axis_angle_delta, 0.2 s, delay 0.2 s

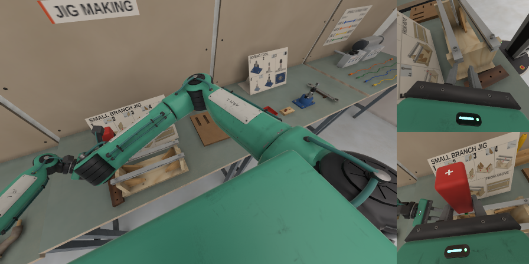R 540 148 295, 80 -2 -60, -4 -100 -3, 43. L 560 258 128, -18 -78 -59, -87 41 -27, 25. Base. Camera 124 -29 766, 55 -27 -79, -43 -90 0

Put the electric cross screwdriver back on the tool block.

right position: 0.7 -1.9 2.4; rotation: 0.93 -0.36 0.04 0.4; gripper: 3.2
left position: -0.7 0.7 -1.6; rotation: 0.13 0.58 0.80 4.3; gripper: 4.4
base: 0.0 0.0 0.0
